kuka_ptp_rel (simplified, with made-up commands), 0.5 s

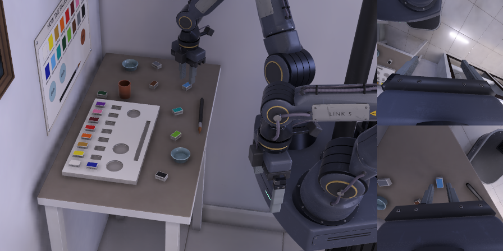R joints 66 22 15 108 -29 38 -66, 277 -520 43, 0 0 -100, -57 82 0, 32. L joints -28 -17 -12 123 -23 80 22, 260 240 270, 0 0 -100, 0 100 0, 110. Torso joints 529. Base. Camera 644 1154 1209, -17 -76 -62, -98 20 3

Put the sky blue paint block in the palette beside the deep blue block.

R: PTP_REL {A1 0.54, A2 0.66, A3 0.11, A4 -0.22, A5 0.18, A6 -0.41, A7 -1.31}
